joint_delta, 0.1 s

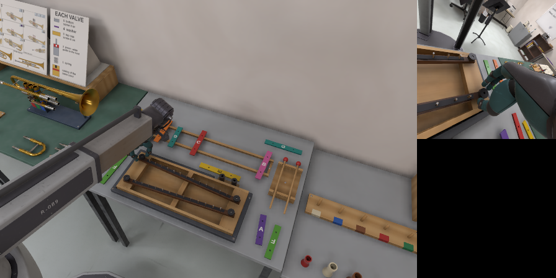R joints -13 76 217 23 -104 -140, 602 193 66, 1 0 -100, -89 45 -1, 28, tips 15 26 122, 24 69 123, 7 69 122, -9 31 78, -19 32 70. Torso joints 701. Base. Camera 263 -474 1000, 48 43 -76, 68 -74 1

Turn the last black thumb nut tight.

R483500514450459410499t500500500m500500500r500500499l500500500 B500500500
